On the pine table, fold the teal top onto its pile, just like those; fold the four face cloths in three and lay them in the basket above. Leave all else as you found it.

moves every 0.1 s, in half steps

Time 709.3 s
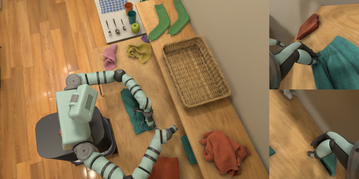C568 R545809302500600500588500548020t513523604i518555605m503556605e483761229 L512825316499600500462500593000t511467605i519458606m505456606e463795396

hold
L497496501
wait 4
L498498499t503478491i497514494
L499498497t502489495i498505497m499500498
L499496497t502507499i500487501m499488500
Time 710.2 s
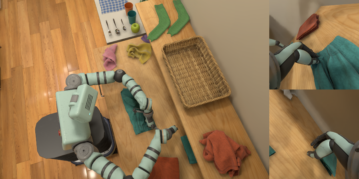C568 R545809302500600500588500548020t513523604i518555605m503556605e483761229 L513825316499600500462500593000t511467605i519457606m504456605e463795395

L497496497t502516499i500481500m499486500
Lt502519499i499480499m500483500
L497496501t500513500i499489499m500490500
Lt500505500i499496500m500495500
hold
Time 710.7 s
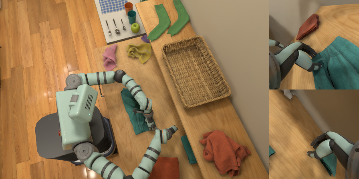C568 R545809302500600500588500547020t513523604i518555605m503556605e483761229 L513825315499600500462500593033t513484604i518437605m504438605e463795395

hold
Li500501500
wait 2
L497488501
L497480501
L497476503
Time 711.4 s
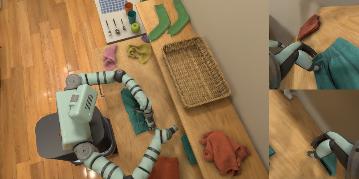C568 R545809302500600500588500548020t513523604i518555605m503556605e483761229 L513822315499600500462500593033t513484604i517438606m503438605e463794395

L497474503
L497470503
L496466505
L492462518
L489456533
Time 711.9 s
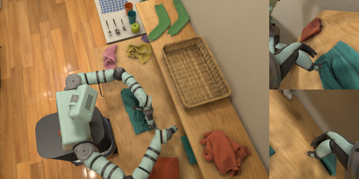C568 R545809302500600500588500548020t513523604i518555605m503556605e483761229 L512814318499600500462500593033t513484604i517438606m503438605e463789396

L487450551
L482450567
L479456574
L479464574
L481472570
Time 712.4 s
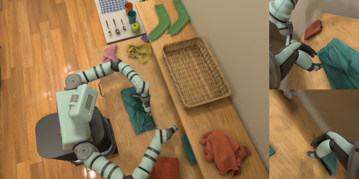C568 R545809302500600500588500548020t513523604i518555605m503556605e483761229 L508803336499600500462500593033t513484604i517438606m503438605e459784410

L482478567
L483482565
L482482562
L483486561
L484490559
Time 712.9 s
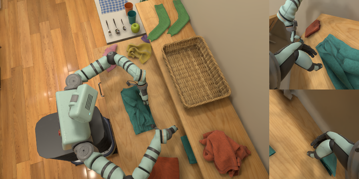C568 R545809302500600500588500548020t513523604i518555605m503556605e483761229 L504799353499600500462500593033t513484604i517438606m503438605e451783423

L485492552
L486494544
L492496527
hold
hold
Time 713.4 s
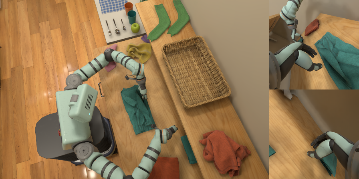C568 R545809302500600500588500547020t513523604i518555605m503556605e483761229 L502798361499600500462500593033t513484604i517438606m503438605e447783429

hold
hold
hold
Le496478505
Le489454510
Le485444509
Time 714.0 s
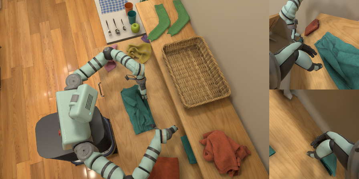C568 R545809302500600500588500548020t513523604i518555605m503556605e483761229 L502799361499600500462500593033t513484604i517438606m503438605e445777431

Le485444504
Le484444501
Le491456496
hold
L497496501
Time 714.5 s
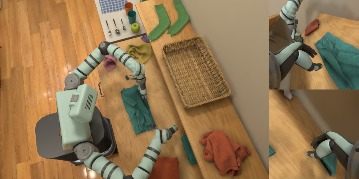C568 R545809302500600500588500548020t513523604i518555605m503556605e483761229 L502798361499600500462500593033t513484604i517438606m503438605e441764431

hold
hold
R495496502t500499500i500501500m500501500 L497498501
R486494511500492500500t500494500i500507500m500506500 L494498508
R477492522500484500500 L493500515498500499500
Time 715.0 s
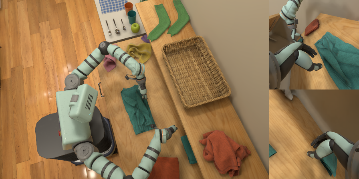C568 R544809303500600500587500550023t513521604i518557605m503558605e483761229 L502798362499600500462500593033t513484604i517438606m503438605e441765432

R471492530500482500500t500495500 L492502518
R467492533500480500500 L491502520498500499500
R464492534500478500500 L491502520498500499500
R463492533500476500500 L493502521498502499500
R461492537502474501500 L493502521498502499500
